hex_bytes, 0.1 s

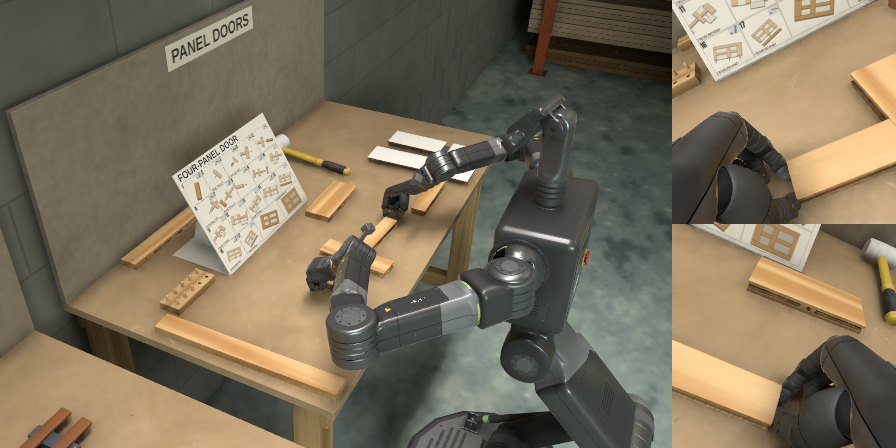R 178 1085 1605, -16 96 -21, -83 -1 56, 0, tips 13 42 122, 15 62 125, 6 44 69, -10 40 61, -21 40 55. L -7 1083 1295, 12 96 24, 89 1 -46, 4, tips 13 -33 124, 15 -60 126, 6 -44 74, -10 -40 66, -22 -39 59. Base. Camera 1100, 1 57 82, 100 -1 0

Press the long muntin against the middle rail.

7FE80C807800800800FFF8008008008008008008008008008008008008008008007FF7F4807800800800F3980080080080A8037EF800800800800800800800800800800800800
